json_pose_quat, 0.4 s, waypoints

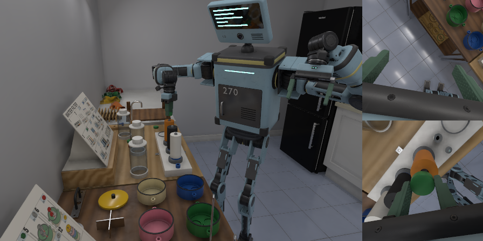R 334 -313 243, 0 -1 -100, -97 -26 0, 39. L 395 392 456, 44 -1 -90, 0 -100 1, 110. Base. Camera 1313 535 654, -75 -58 -33, -62 79 1
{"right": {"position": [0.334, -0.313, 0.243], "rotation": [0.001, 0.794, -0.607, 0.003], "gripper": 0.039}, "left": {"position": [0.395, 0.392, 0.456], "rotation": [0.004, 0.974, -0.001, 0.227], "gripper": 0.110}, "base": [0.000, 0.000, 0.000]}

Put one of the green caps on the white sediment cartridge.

{"right": {"position": [0.431, -0.194, 0.257], "rotation": [0.000, 0.795, -0.607, 0.003], "gripper": 0.033}, "left": {"rotation": [0.005, 0.974, -0.001, 0.227]}}
